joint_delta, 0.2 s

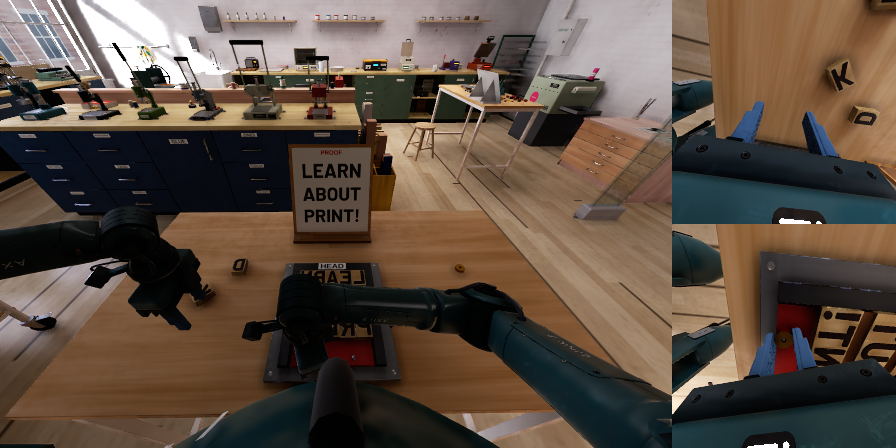R joints 52 6 -81 109 -126 104 166, 288 51 36, 0 0 -100, 95 33 0, 25. L joints 101 72 -114 126 -95 77 -35, 351 294 108, 0 0 -100, 100 2 0, 55. Torso joints 476. Base. Head 0 40. Camera 115 0 533, 76 0 -64, 0 -100 0

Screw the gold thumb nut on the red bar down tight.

R500500499501501499497515 B500500500
